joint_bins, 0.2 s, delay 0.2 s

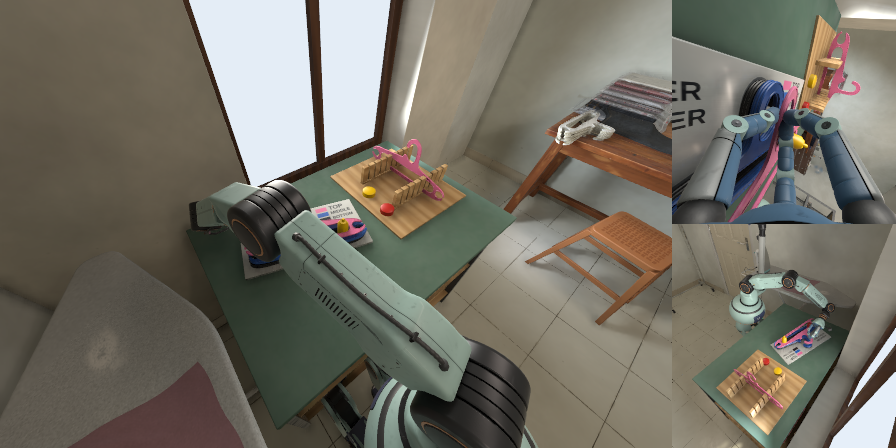R joints -15 57 60 120 -86 -26, 590 -49 76, -3 -88 -48, -41 -43 80, 2, tips 0 -12 148, 6 4 146, -4 6 145. Torso joints 182. Base. Camera 40 163 668, 52 -40 -75, -61 -80 0

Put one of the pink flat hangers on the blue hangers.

128 128 128 128 128 128 0 128 125 129 131 129 130 125 130 130 128 128 128 128
